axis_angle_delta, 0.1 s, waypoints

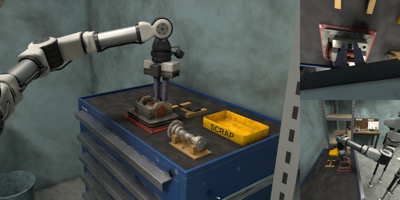R 791 -121 1041, 0 0 -100, -4 -100 0, 18. Base. Camera -35 -618 1357, 79 52 -32, 55 -84 -1

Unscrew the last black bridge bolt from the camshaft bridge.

position: 0.1 0.0 -0.1; rotation: 0.00 0.00 -1.00 29.5
base: 0.0 0.0 0.0
